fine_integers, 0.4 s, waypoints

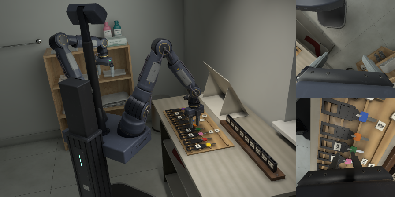R 313 -419 61, 0 0 -100, 90 -45 0, 35. L 357 266 272, 0 0 -100, 0 100 0, 110. Base. Camera -1050 -1055 955, 74 52 -43, 54 -84 -8
31293,-41880,6135,-26706,-16541,20,3457,35712,26649,27160,2,-31394,16,11000,0,0,0

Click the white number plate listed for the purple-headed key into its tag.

34832,-49588,6074,-18190,-25577,49,3457,35708,26598,27166,2,-31406,8,11000,-7,-14,2
